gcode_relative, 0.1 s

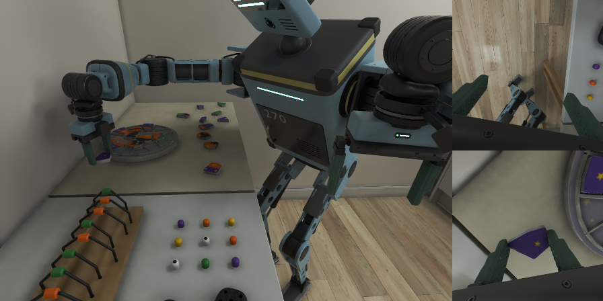R 635 -286 67, 1 0 -100, -87 -49 0, 55. L 392 363 201, 0 0 -100, 61 -79 0, 110. Base. Camera 773 445 439, -58 -66 -48, -76 65 1

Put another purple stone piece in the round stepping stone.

T1 G91 G1 X-12.5 Y-2.4 Z1.2 A0.0 B0.2 C10.6 S45.2
